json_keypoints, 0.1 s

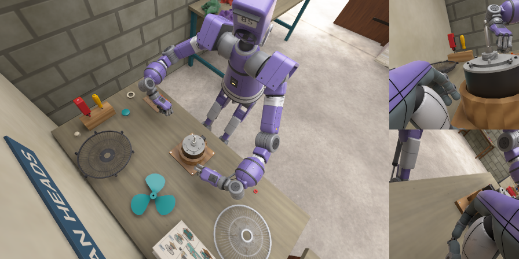R 407 -198 79, 17 15 -97, -42 90 7, 0, tips 17 35 106, 19 55 108, 6 44 70, -10 40 63. L 497 203 88, -18 -54 -82, -49 78 -40, 46, tips 15 -16 124, 24 -77 126, 6 -77 126, -10 -40 66. Base. Camera 804 340 1040, -41 -31 -86, -70 71 8
{"right": {"points": [386.4, -216.3, 196.2, 410.9, -207.4, 78.6, 402.5, -189.3, 79.9], "thumb": [17.5, 34.7, 105.9], "index": [18.6, 55.0, 108.3], "middle": [6.3, 43.6, 70.3], "ring": [-9.9, 40.3, 62.9]}, "left": {"points": [518.7, 268.0, 186.3, 480.6, 229.0, 74.5, 512.5, 177.9, 100.7], "thumb": [15.0, -16.2, 124.4], "index": [24.0, -76.7, 125.7], "middle": [6.0, -76.8, 125.7], "ring": [-10.2, -40.4, 66.0]}, "base": [0.0, 0.0, 0.000]}

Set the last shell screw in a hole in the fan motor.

{"right": {"points": [390.4, -163.5, 211.9, 413.6, -150.2, 94.5, 403.7, -133.0, 96.2], "thumb": [17.5, 36.2, 105.2], "index": [18.7, 53.4, 107.6], "middle": [6.3, 43.7, 70.3], "ring": [-10.0, 40.3, 63.4]}, "left": {"points": [518.6, 268.1, 186.3, 480.5, 229.2, 74.4, 512.6, 177.9, 100.8], "thumb": [14.6, -16.2, 124.4], "index": [23.9, -77.1, 125.7], "middle": [5.9, -77.2, 125.6], "ring": [-10.2, -40.4, 65.4]}}
